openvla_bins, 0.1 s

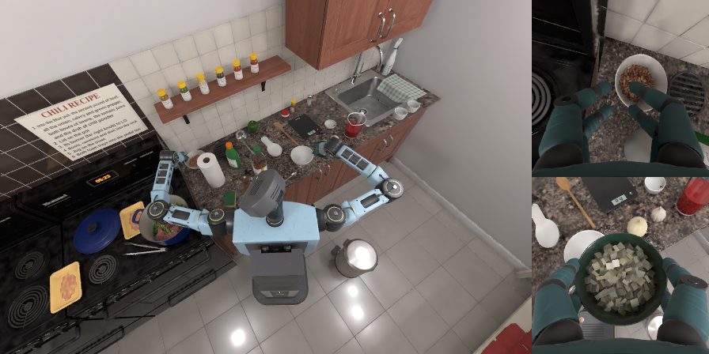R 330 -160 1224, 5 -6 100, 100 -4 -5, 104, tips 19 -59 132, 19 61 131, -19 57 132, -19 -55 132. L -526 -102 1320, -9 1 100, 73 -68 8, 22, tips 19 19 131, 19 -19 131, -19 -19 131, -19 19 131. Base. Camera 1186, -7 -53 -85

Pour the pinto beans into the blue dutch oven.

128 128 128 128 128 128 202 128 128 128 128 128 128 128 128 128 128 128 128 124 127 135 127 127 128 50 128 128 128 128 128 128 128 128 128 128 128 128 128 128 128
